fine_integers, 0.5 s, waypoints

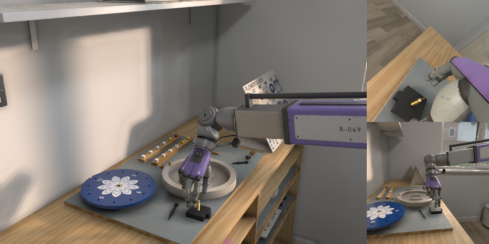R 617 71 77, 0 0 -100, -9 100 0, 71, tips 15 5 122, 24 90 123, 6 90 123, -8 31 78, -18 33 70. Base. Camera 139 887 650, 51 -79 -34, -84 -55 1
61694,7097,7733,-1387,31354,-30,7050,1505,479,12237,2363,9018,12268,607,9041,12298,-844,3124,7841,-1805,3255,7022,0,0,0

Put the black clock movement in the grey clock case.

61540,7102,3418,-1527,31355,-38,7042,1511,488,12238,2367,9033,12247,656,9041,12304,-850,3126,7840,-1827,3199,7131,-1,-1,0
